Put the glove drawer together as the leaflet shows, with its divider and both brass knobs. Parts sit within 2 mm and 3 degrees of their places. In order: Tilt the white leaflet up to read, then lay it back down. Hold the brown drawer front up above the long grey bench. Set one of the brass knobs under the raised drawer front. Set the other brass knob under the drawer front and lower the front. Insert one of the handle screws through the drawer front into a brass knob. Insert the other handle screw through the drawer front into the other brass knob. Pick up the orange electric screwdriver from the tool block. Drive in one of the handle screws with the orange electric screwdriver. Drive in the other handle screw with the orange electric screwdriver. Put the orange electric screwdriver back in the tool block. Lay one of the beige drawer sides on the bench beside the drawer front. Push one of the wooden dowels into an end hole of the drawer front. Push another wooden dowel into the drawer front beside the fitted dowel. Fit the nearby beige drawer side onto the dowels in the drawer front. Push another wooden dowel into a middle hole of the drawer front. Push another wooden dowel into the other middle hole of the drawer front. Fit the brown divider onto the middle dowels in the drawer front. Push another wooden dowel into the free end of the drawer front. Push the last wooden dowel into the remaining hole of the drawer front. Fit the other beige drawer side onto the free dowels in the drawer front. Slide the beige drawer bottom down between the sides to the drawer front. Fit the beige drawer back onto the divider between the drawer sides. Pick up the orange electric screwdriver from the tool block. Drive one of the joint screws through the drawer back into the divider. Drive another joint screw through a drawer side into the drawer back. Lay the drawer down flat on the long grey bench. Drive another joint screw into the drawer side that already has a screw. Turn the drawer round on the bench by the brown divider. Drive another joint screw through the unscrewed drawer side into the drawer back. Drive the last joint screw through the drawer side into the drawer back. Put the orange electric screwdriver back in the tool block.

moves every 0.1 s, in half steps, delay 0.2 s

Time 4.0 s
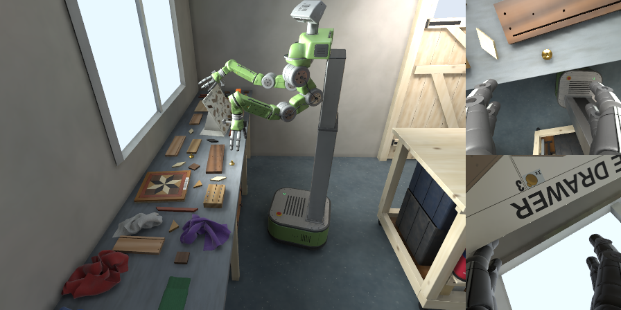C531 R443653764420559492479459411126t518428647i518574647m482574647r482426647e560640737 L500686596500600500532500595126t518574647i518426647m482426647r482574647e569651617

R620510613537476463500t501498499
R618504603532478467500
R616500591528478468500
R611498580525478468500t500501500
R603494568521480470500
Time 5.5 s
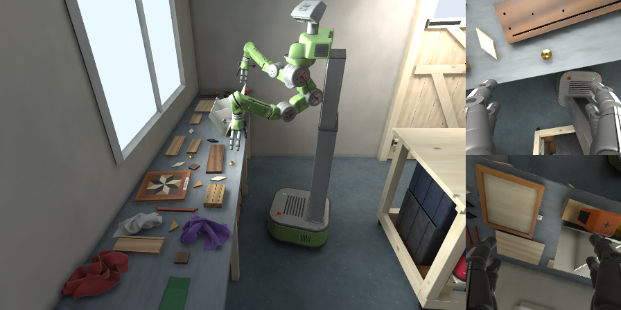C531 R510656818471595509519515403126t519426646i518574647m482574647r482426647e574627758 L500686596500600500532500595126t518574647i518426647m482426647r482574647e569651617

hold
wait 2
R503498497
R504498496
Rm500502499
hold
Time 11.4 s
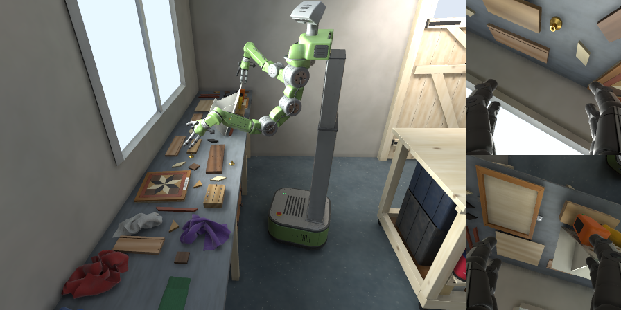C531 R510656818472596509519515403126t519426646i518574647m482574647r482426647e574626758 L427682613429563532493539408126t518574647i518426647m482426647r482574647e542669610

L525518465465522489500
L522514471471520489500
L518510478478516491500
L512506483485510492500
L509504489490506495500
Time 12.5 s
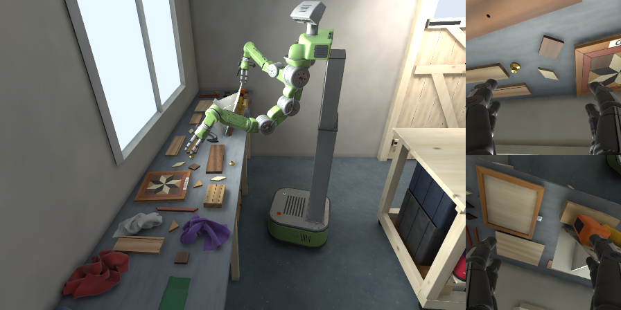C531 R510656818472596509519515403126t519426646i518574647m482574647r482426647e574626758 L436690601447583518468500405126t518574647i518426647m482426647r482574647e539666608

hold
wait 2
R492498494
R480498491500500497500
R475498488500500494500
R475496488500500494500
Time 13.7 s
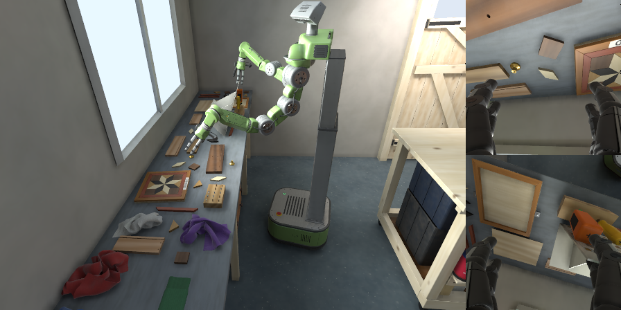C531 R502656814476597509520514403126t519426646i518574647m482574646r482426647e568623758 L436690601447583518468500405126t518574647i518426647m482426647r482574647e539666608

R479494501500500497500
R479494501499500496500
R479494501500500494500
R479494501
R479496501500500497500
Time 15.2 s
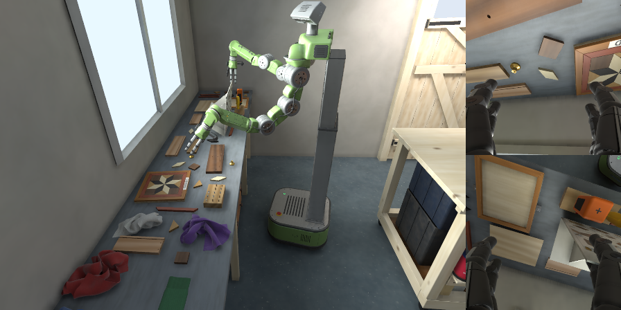C531 R490654815485599508521511403126t519426646i518574647m482574646r482426647e556611762 L436690600447583518468500405126t518574647i518426647m482426647r482574647e539666608

R516498502 B503500502
R520498503500502500500 B504500504
R525500504 B506500506
R534500507500504500500 B508500508
R541500508500504500500 B510500509
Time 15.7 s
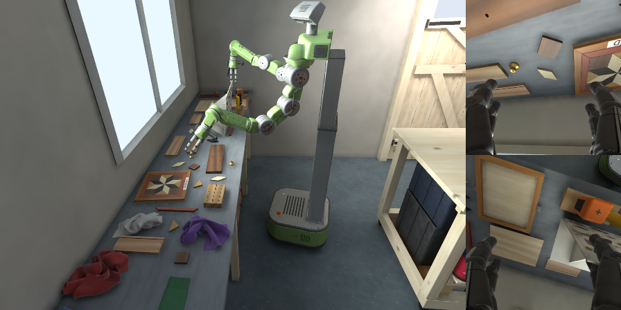C531 R490654816485599508521511403126t519426646i518574647m482574646r482426647e556612762 L435690599446583517469500405126t518574647i518426647m482426647r482574647e538666608

R545500510500504500500 B511500510
R551498510500504500500 B513500511
R558498512500506500500 B514500512
R560500512499506499500 B515500513
R562500513499506499500 B516501515
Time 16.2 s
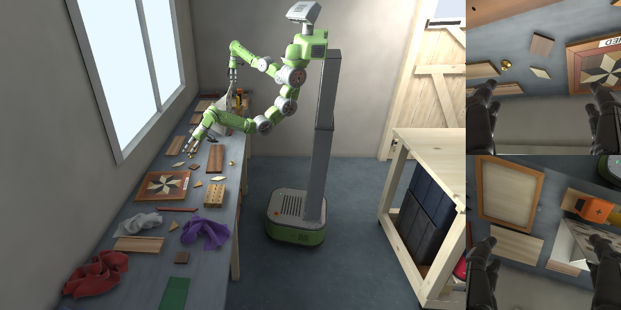C531 R490653816485598509521512403126t519426646i518574647m482574646r482426647e554616761 L432690595446583516472500404126t518574647i518426647m482426647r482574647e535666607

R563498512 B516501515
R566498512500506500500 B517500515
R567498513500506500500 B517500515
R569500515500506500500 B517500516
R567500516500506497500 B517500516
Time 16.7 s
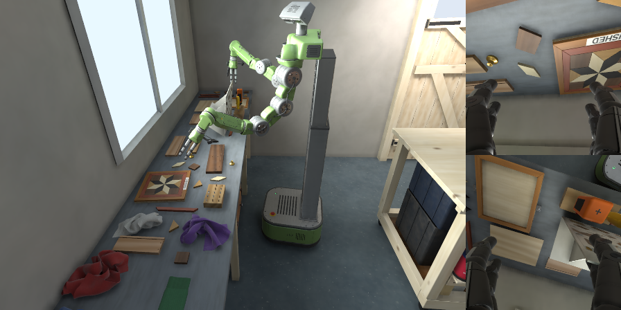C531 R490653815484598508520512403126t519426646i518574647m482574646r482426647e551620760 L428690588445583513477500403126t518574647i518426647m482426647r482574647e530666606

R565498513499506499500 B517500515
R562498513499506499500 B516501514
R558500512500506500500 B515501513
R556498510 B514500513
R552498509500504500500 B513500512
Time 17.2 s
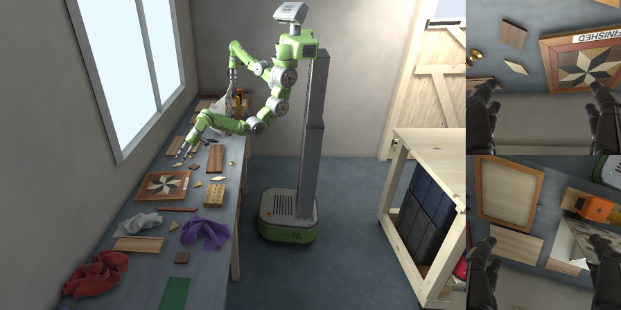C531 R489654816485598508521511403126t519426646i518574647m482574646r482426647e547622758 L424690580445583510482500402126t518574647i518426647m482426647r482574647e525666604

R548500510499504499500 B511500511
R542500510499504499500 B510500509
R534498507 B508500507
R527500505500502500500 B507500506
R520498503 B505500505
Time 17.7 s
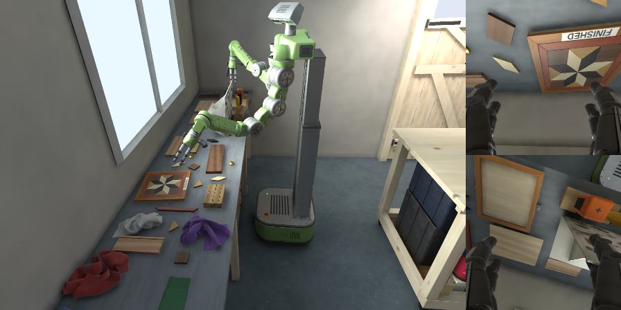C531 R489654815485599508521511403126t519426646i518574647m482574646r482426647e544623756 L421690575444583508486500401126t518574647i518426647m482426647r482574647e521666602

R514498500500502500500
hold
hold
hold
hold
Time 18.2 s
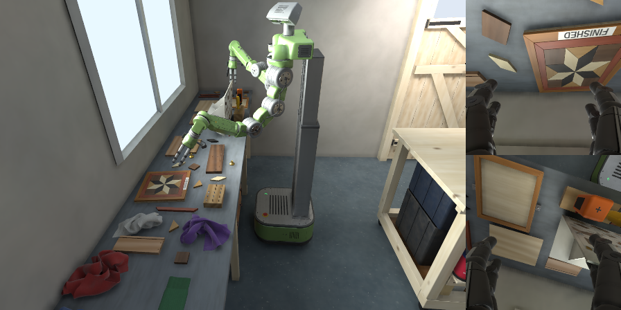C531 R489654815485599508521511403126t519426646i518574647m482574646r482426647e543624755 L421690573444583507487500401126t518574647i518426647m482426647r482574647e520666601

R500500500
hold
hold
hold
R501498499
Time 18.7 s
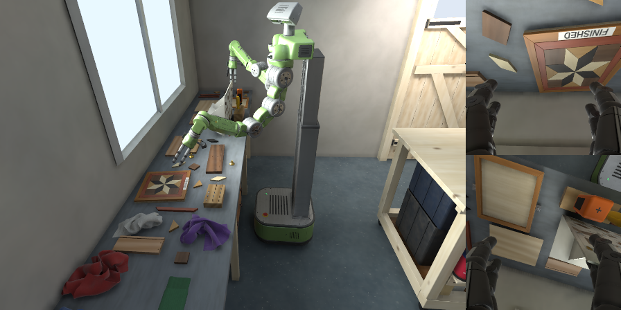C531 R489654815485599508521511403126t519426646i518574647m482574646r482426647e543624755 L421690573444583507487500401126t518574647i518426647m482426647r482574647e520666601

R491498503m500501500
R479498504500500497500
R470498503
R467496503500500497500m500499500
R469498502500502497500
R469498502
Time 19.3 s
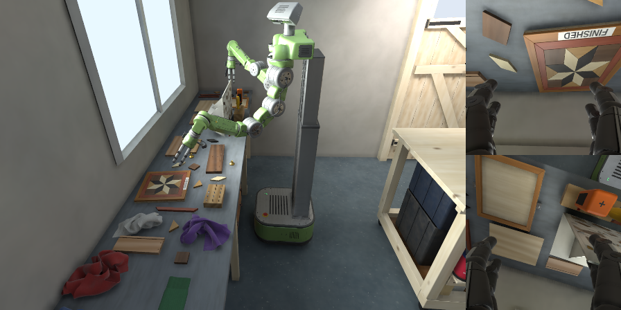C531 R485653816486599508521511403126t519426646i518574647m482575646r482426647e540622757 L421690573444583507487500401126t518574647i518426647m482426647r482574647e520666601

R469500502501500499500
R470500503500498497500m500501500
R469502502e471500513 Le497498500
R469502502501500499500e473502512
R469502502501500499500m500501500e473500509
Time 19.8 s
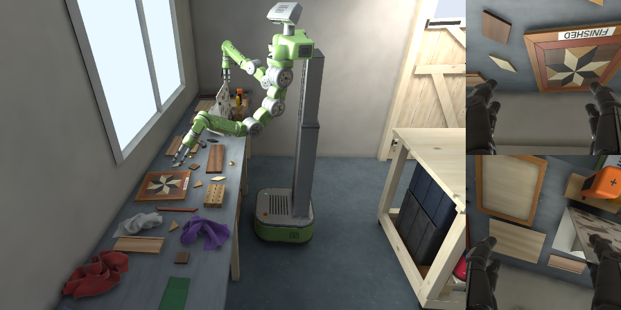C531 R477654817489599508521510403126t519426646i518574647m482573647r482426647e533619760 L421690573444583507487500401126t518574647i518426647m482426647r482574647e520666601

R469502502500500497500e473496509
R470504500e473494509
R472504502e474494508
R472506502501500499500e473496509 Le497498500
R470508500500500497500
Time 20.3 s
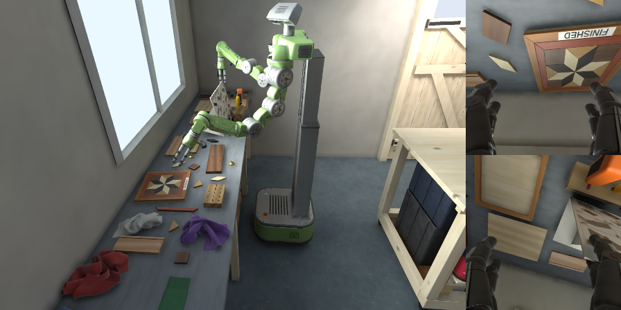C531 R468655818492599507521509403126t519426646i518574647m482574647r482426647e526618763 L421690573444583507487500401126t518574647i518426647m482426647r482574647e520666601

R469508502
R470508503
R472508502501500499500
R473508501500500497500
R477508499
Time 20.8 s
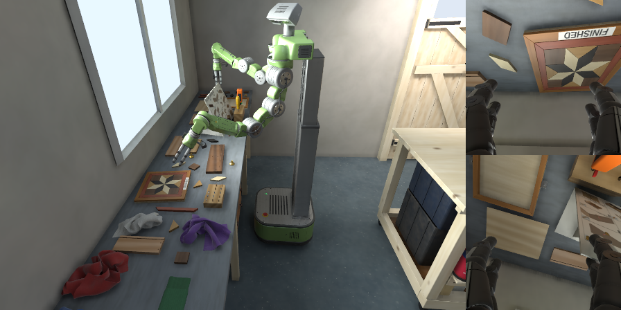C531 R459658819494600507521508403126t519426646i518574647m482574647r482426647e519617765 L421690573444583507487500401126t518574647i518426647m482426647r482574647e520666601

R484506501
R487504501501500499500
R487504501
R489504500
R490504498
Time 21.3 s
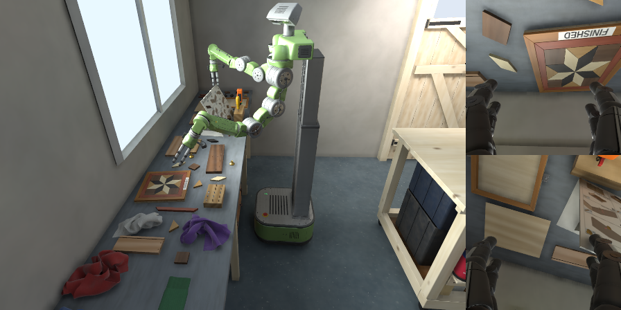C531 R453660819496600507521508403126t519426646i518574647m482574647r482426647e514614767 L421690573444583507487500401126t518574647i518426647m482426647r482574647e520666601

R490504498500500500500
R492504500
hold
hold
R501502499
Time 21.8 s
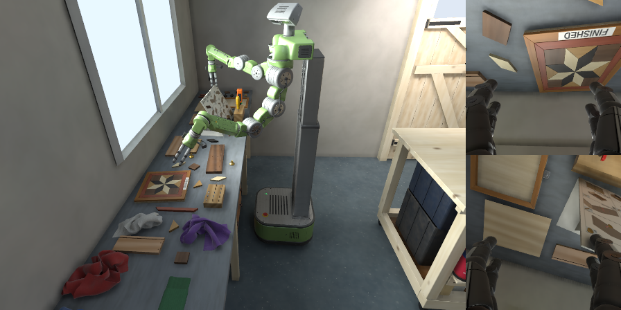C531 R450661819497600507522507403126t519426646i518575646m482574647r482426647e512612768 L421690573444583507487500401126t518574647i518426647m482426647r482574647e520666601

hold
R501500499i500498501
R501496499
R504486499
R506470500e499490501
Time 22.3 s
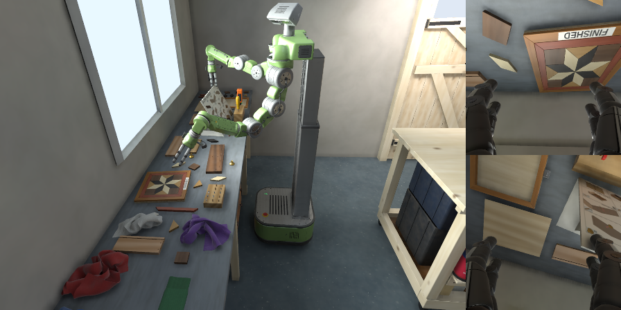C531 R450661820497600507522507403126t519426646i518575646m482574647r482426647e511612768 L421690573444583507487500401126t518574647i518426647m482426647r482574647e520666601

R510454499e501482501
R514444498501500504500i500501500e508480500
R530440497502500517500e534506493 Le499494501
R547446494502500531500
R551454493502500534500
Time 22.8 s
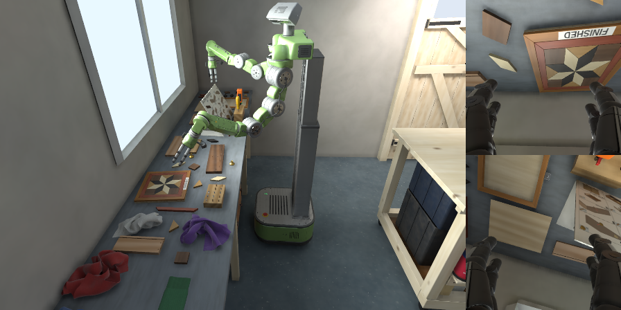C531 R451652819494600508521509403126t519426646i518574647m482574647r482426647e512609767 L421690573444583507487500401126t518574647i518426647m482426647r482574647e520666601

R544462494502500528500
R526478495501500516500
hold
hold
hold
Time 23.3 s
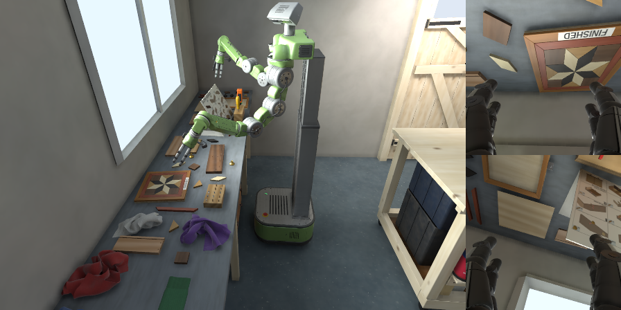C531 R461642818472595510518516403126t519426646i518574647m482574647r482426647e526618764 L421690573444583507488500401126t518574647i518426647m482426647r482574647e520666601

hold
hold
R507496499
R506496500
hold
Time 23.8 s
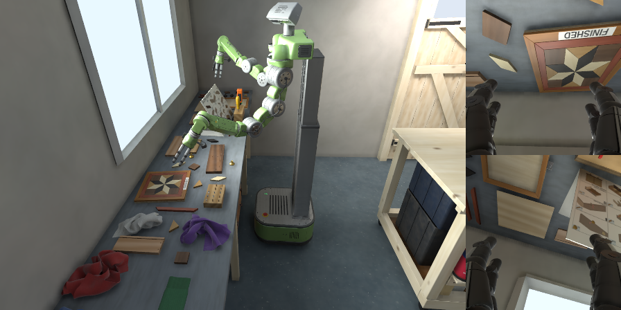C531 R460642818472596509519515403126t519426646i518574647m482574647r482426647e526618764 L421690573444583507487500401126t518574647i518426647m482426647r482574647e520666601

hold
hold
hold
B501503500
B503514501
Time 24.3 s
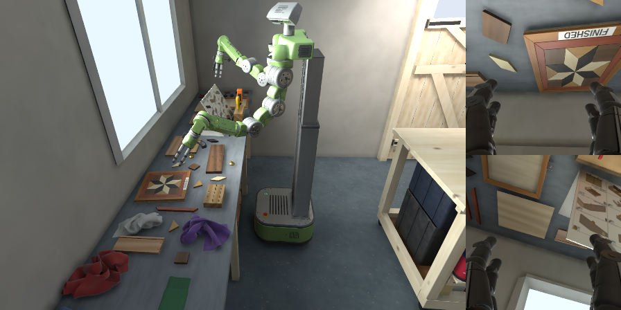C531 R460642819472596509519515403126t519426646i518574647m482574647r482426647e527617764 L421690573444583507487500401126t518574647i518426647m482426647r482574647e520666601

B506528501
B509542502
B511551503
B511556504
B511555503
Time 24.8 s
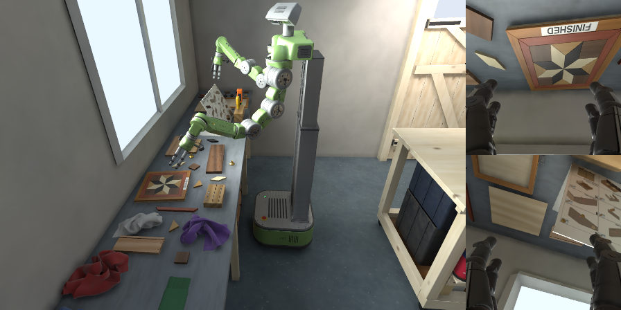C531 R456643807472596509519514403126t519426646i518574647m482574647r482426647e523617754 L417689561444583506488499401126t518574647i518426647m482426647r482574647e517666591

B510549502
B509538502
B506525501
B503511501
hold
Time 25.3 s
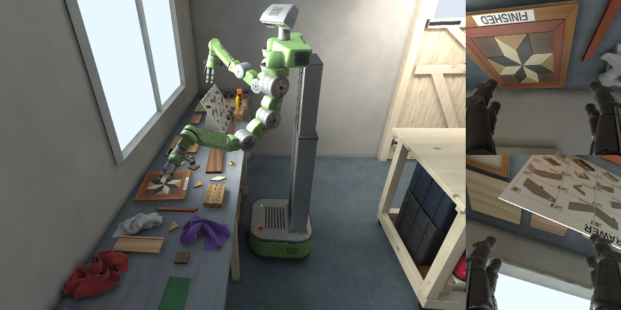C531 R445642779472596510520516403126t519426646i518574647m482574647r482426647e513617728 L409691533444583507489500401126t518574647i518426647m482426647r482574647e509666565

hold
hold
hold
hold
L511506520497512494500t500497500i500503500m500503500r500497500
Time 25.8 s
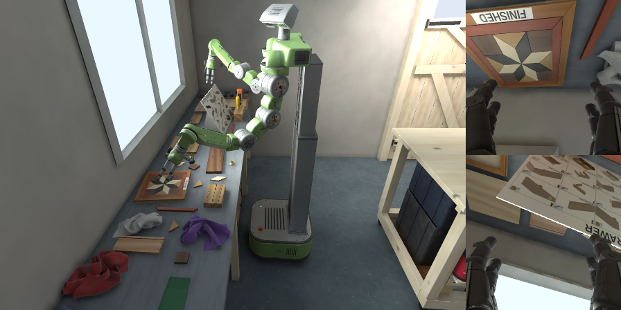C531 R445643780472596509520515403126t519426646i518574647m482574647r482426647e512617726 L409689534444583506489499401126t518574647i518426647m482426647r482574647e508666563

L522508553493526487500t500495500i500505500m500505500r500495500
L533510582488538478500t500495500i500505500m500505500r500495500
L539512597487546474500t500497500i500502500m500502500r500498500
L542514606485550473500t500490503i500516504m500516504r500484504
L542516609485552470500t500500499i500501500m500501500r500499500
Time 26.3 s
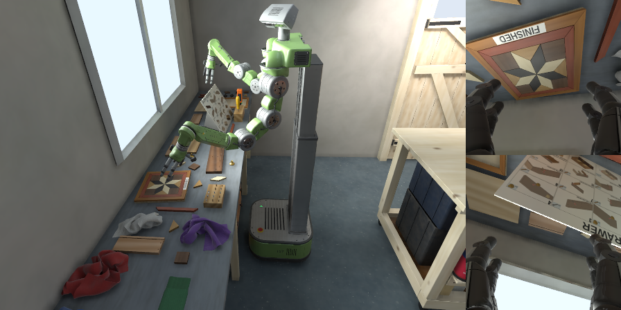C531 R445642779472596509520515403126t519426646i518574647m482574647r482426647e512617726 L414692545455589511469496405121t518569647i518431647m482431647r482569647e508666566

L545516609485554470500t500492502i500514503m500514503r500486503
L549518610485554470500t500478502i500534500m500534500r500466500
L559516612487556474500t500503499i500494498m500494498r500506498
L569512614485556478500
L579512613488554484500i500477496m500477496r500523496
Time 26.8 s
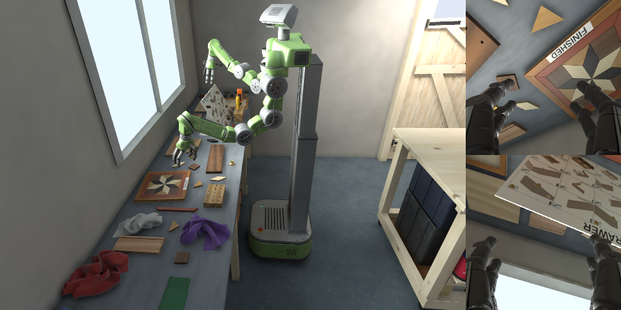C531 R445642779472596509520515403126t519426646i518574647m482574647r482426647e512617726 L426697574484598512429497430078t518551650i518457650m482457650r482543650e507664576

L581512610489554488500
L586516606490552493500
L586522603493552496500
L582528596494548497500
L574528584494542497500
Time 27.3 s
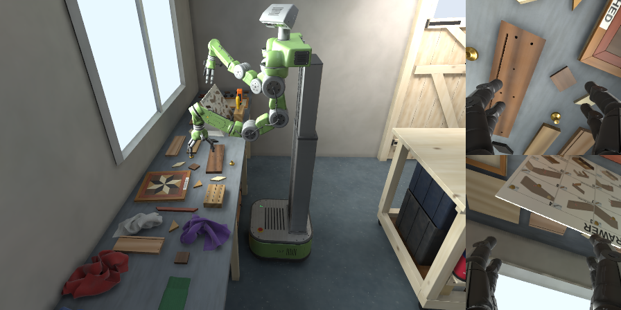C531 R445642779472596509520515403126t519426646i518574647m482574647r482426647e512617726 L447700602498600504404499471117t518567647i518433647m482433647r482567647e518664587

L560524564497534497500
L544518544499524499500
L525512523500512497500
L510504507501504499500
hold
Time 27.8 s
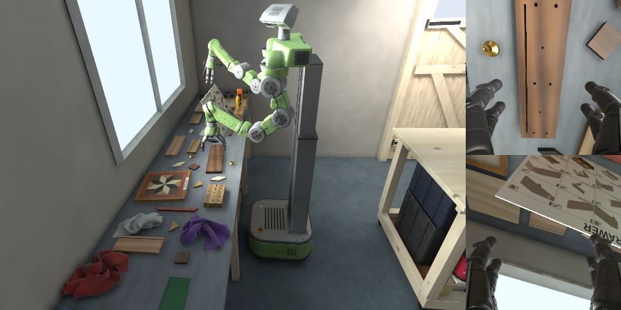C531 R445642779472596509520515403126t519426646i518574647m482574647r482426647e512617726 L462706620500600499400500502118t518567647i518433647m482433647r482567647e529669590

hold
L506526497
L507554496e513522493
L506568497
L503564497
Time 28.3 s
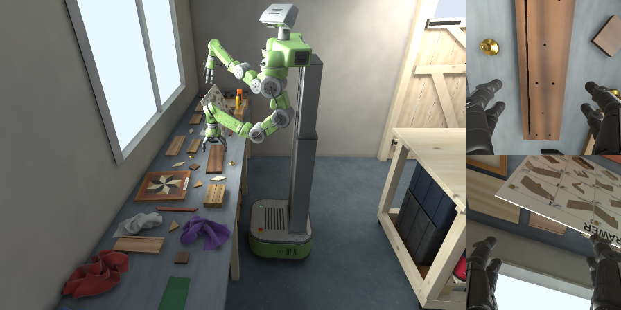C531 R445642779472596509520515403126t519426646i518574647m482574647r482426647e512617726 L463710620501600500400501502118t518567647i518433647m482433647r482567646e530670590

L501552499
L503540497
R503498497 L501522499
hold
hold
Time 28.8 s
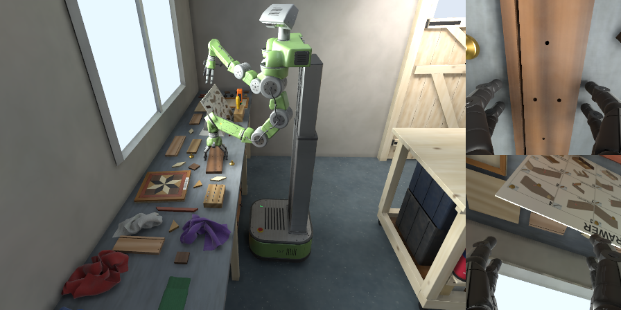C531 R445642779472596509520515403126t519426646i518574647m482574647r482426647e512617726 L463724620501600500400501502118t518567647i518433647m482433647r482567646e532675589

hold
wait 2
Rt500507501i500494500m500494500r500505500 Lt500493500i500506500m500506500r500494500
Rt500512501i500488500m500488500r500511500 Lt500488500i500511500m500511500r500488500
Rt500512500m500489500r500511500 Lt500488500i500512500m500512500r500487500
Rt500509499i500490499m500490499r500511499 Lt500492500i500512500m500512500r500487500
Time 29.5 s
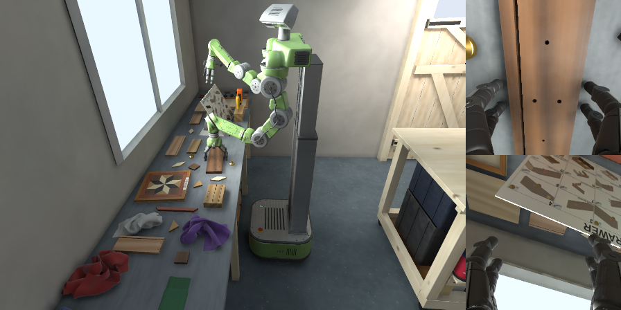C531 R445642779472596509520515403124t519430647i518570647m482570647r482430647e512617726 L463724620500600500400500502111t518564647i518436647m482436647r482564646e533676589

Rt500506499i500490499m500489499r500511499 Lt500495500i500506500m500506500r500494500
Rt500504500i500489500m500489500r500511500 Lt500495500i500506500m500506500r500499500
Rt500505500i500488500m500488500r500512500 Lt500498501i500513501m500513501r500486501
Rt500506500i500488500m500487500r500513500 Lt500481501i500539496m500539496r500460496
Rt500508500i500488500m500488500r500512500 Lt500463496i500559484m500559484r500439483
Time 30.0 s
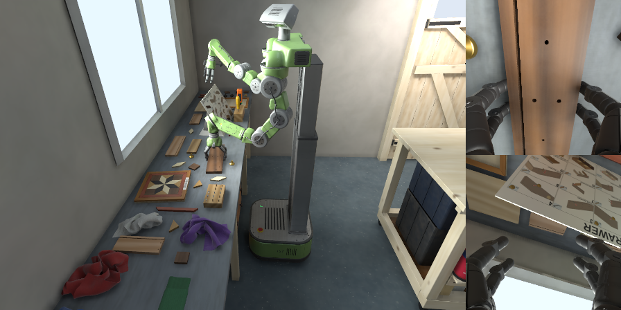C531 R445642779472596509520515403093t519443647i518553647m482552647r482448646e512617726 L463724620500600500400500502092t518554646i518446646m482446646r482555646e533675589

Rt500509500i500488500m500488500r500512500 Lt500457493i500564479m500564479r500434478
Rt500509500i500488500m500488500r500512500
Rt500509500i500488500m500488500r500512500
Rt500509500i500488500m500488500r500512500 Lt500461494i500560481m500560481r500438481
Rt500511500i500495500m500495500r500505500 Lt500466496i500554486m500554486r500443485
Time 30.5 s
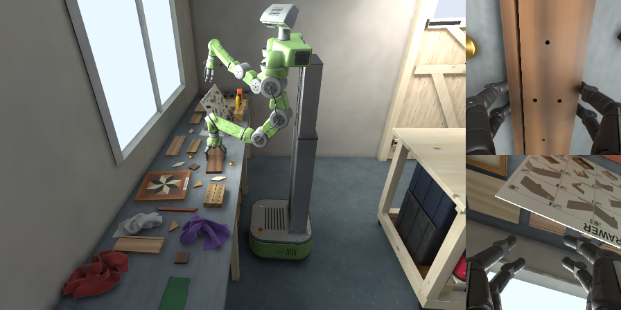C531 R445642779472596509520515403062t519456647i518535647m482534647r482466647e512617726 L463724620500600500400500502088t518553647i518449646m482449646r482553646e532675589

Rt500512500i500495500m500495500r500505500 Lt500472498i500548490m500548490r500450490
Rt500512500i500496500m500497500r500503500 Lt500476499i500542493m500543493r500455492
Rt500503499i500492498m500492498r500507498 Lt500478500i500539494m500539494r500458494
Rt500515495i500473490m500474490r500526490 Lt500480500i500537495m500537495r500460495
Rt500504500i500500501m500500501r500500501 Lt500478500i500538495m500538495r500459495
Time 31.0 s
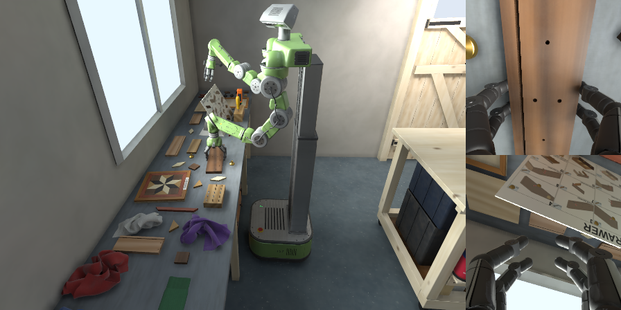C531 R445642779472596509520515403035t519473647i518524647m482524647r482476646e512617726 L463724620500600500400500502088t518553647i518449647m482449647r482553646e532675589

Rt500513497i500487496m500487496r500513496 Lt500474498i500544492m500544492r500453491
R491498484499500499500t500496502i500513504m500513504r500487504 L503492497t500470498i500548490m500549490r500448489
R471502464497500497500 L503472497t500468497i500550488m500551488r500446487
R451504436496500496500 L497444497
R435508416495500494500t500498501 L495420494
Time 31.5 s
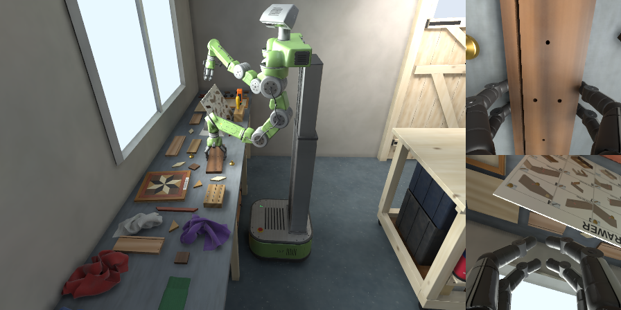C531 R444642778473596508520514403017t519481645i518514645m482514644r482486644e511617725 L464724620501600500400501502088t518553647i518449647m482449647r482553646e533675589

R428510400493500493500r500498501 L475414479501496499500
R427514393493500493500 L443426457499488496500t500469497i500550489m500550489r500447488
R431518389496498493500 L416438437499480496500
R434526386497496491500 L406446421500476497500
R443534384497494491500 L404456412500474500500t500470497i500549489m500549489
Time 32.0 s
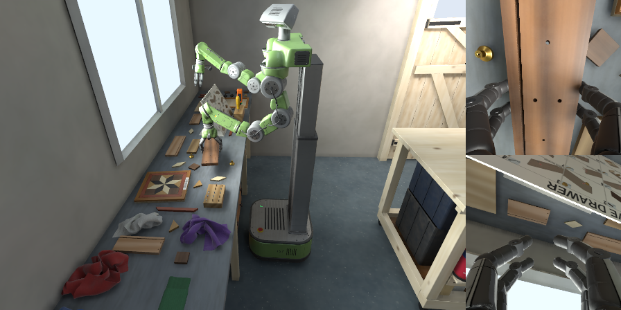C531 R426646754479598503521508403029t519477646i518522646m482522646r482477647e502614717 L455706614502600500400502497088t518553647i518449647m482449647r482553646e526667590

R450536382497492491500 L404466409500474503500r500448489
R460540381499492490500 L402476408498474504500
R468544382500490492500 L400482408499474501500
R475550380500488492500 L401494412499474501500i500548490m500548490
R481554381500486492500 L409506418498474504500
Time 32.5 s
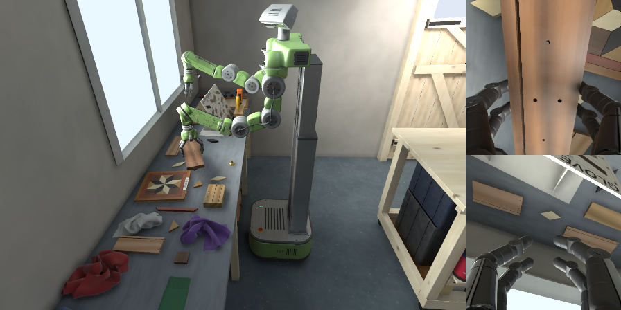C531 R412656724488599501527505404029t519477646i518522646m482522646r482477647e492614703 L430698592503600501404503474088t518553647i518449647m482449647r482553646e504657587

R487554381500486492500 L427516431498478507500
R495554381499486493500 L448516445498484507500
R504552381499484493500 L470510465498490507500
R508552380497484494500 L491502487t500471498i500547490r500449490
R512552382496484496500 L501498501
